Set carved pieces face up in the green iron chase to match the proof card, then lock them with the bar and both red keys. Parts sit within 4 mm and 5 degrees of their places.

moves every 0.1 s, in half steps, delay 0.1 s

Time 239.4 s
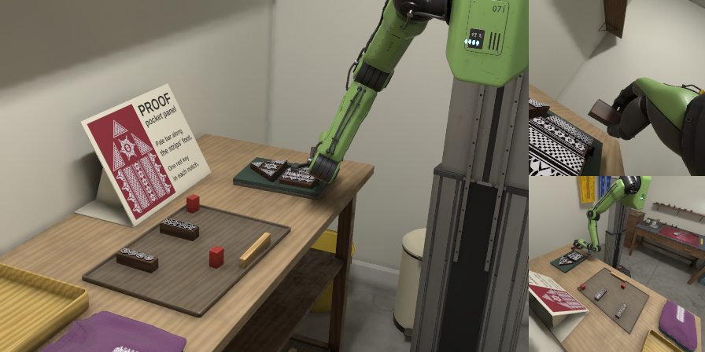C522 R551686749513562578512421561027t515525624i524567625m506567625r490543555e574614712

B468497577
B470498570
B473498561
B476499553
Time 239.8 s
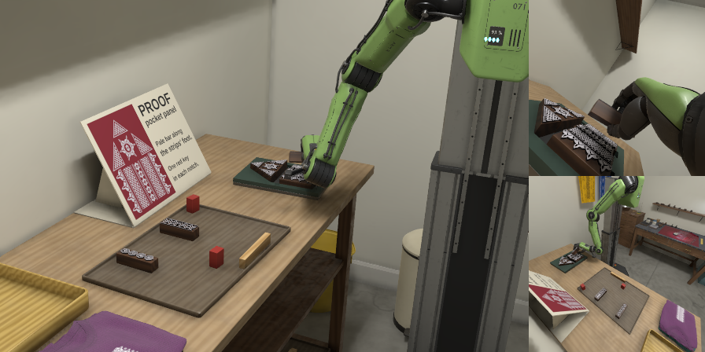C522 R535686741495562578498421562027t515525624i524567625m506567625r490543555e567614709

B481499544
R500500500 B486499532
R500500500 B492499521
B496499510
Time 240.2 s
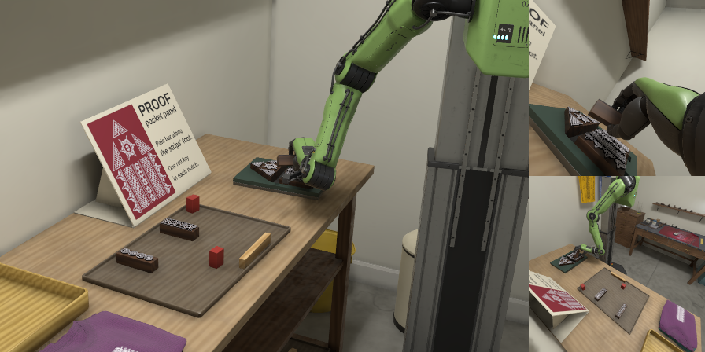C522 R528686735485562577490422561027t515525624i524567625m506567625r490543555e563614708

R502498501 B495499512
B488499523
R500500500 B478499539
B470498550
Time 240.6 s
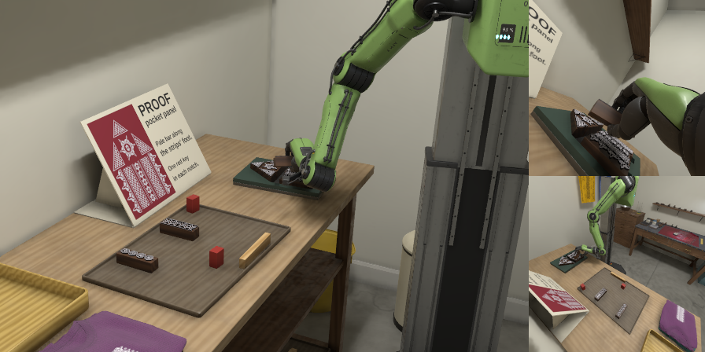C522 R525686732481562576487421560027t515525624i524567625m506567625r490543555e562614707

R501500503 B465498559
R500500500 B461497566
B458497572
B457497574
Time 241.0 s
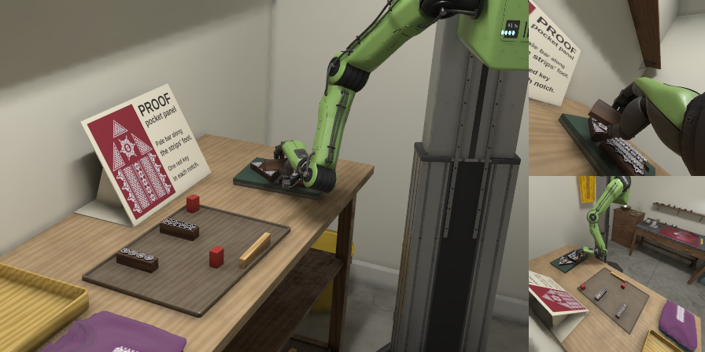C522 R517686725468562572477421557027t515525624i524567625m506567625r490543555e557614707

B458497571
B462497567
B466498560
B473498548
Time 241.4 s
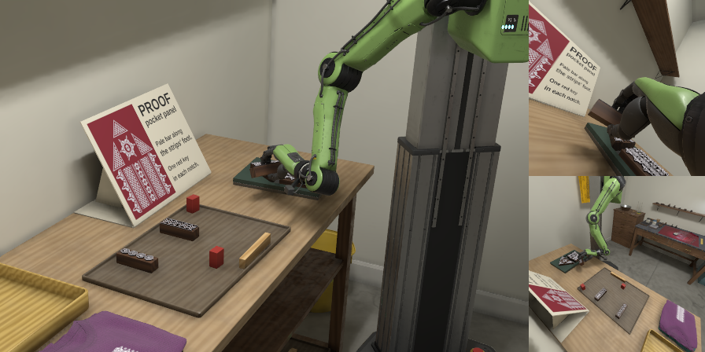C522 R509686715454562563465422551027t515525624i524567625m506567625r490543555e552614705

B480499535
Ri499495498 B488499521
R502498501
hold
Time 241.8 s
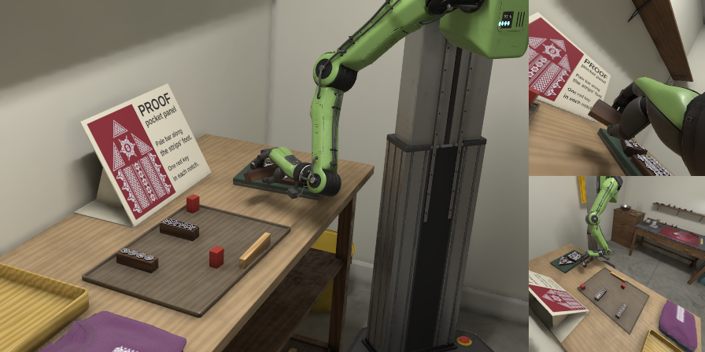C522 R505687709447562558460422547027t515525624i524566625m506567625r490543555e549614704

hold
hold
hold
hold
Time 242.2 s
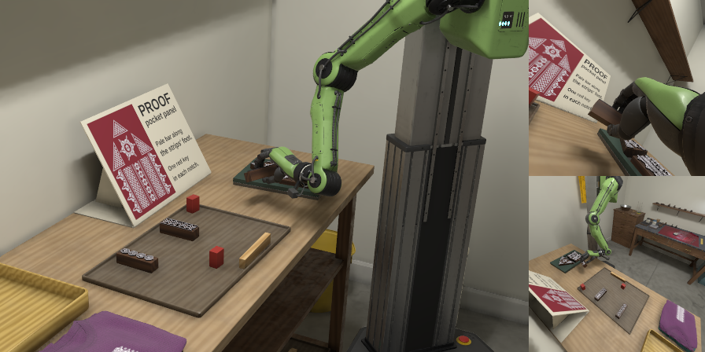C522 R505686709447562558460421547027t515525624i524566625m506566625r490543555e549614705

hold
R500500500
hold
hold
